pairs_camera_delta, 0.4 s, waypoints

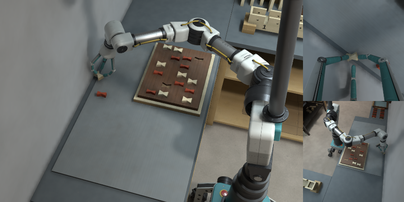R -248 -145 1914, -31 53 79, -13 79 -59, 34, tips 0 -24 199, 21 12 199, -20 12 200. Base. Camera 2259, 2 -63 -78

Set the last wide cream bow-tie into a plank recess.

position x=-3 y=+5 z=+6 rotation rx=-1.4 ry=+2.3 rz=+2.9 grip=-1 thumb thumb_x=+0 thumb_y=+0 thumb_z=+0 index index_x=+0 index_y=+0 index_z=+0 middle middle_x=+0 middle_y=+0 middle_z=+0 | base forward=+0 left=+0 turn_left=+0.0
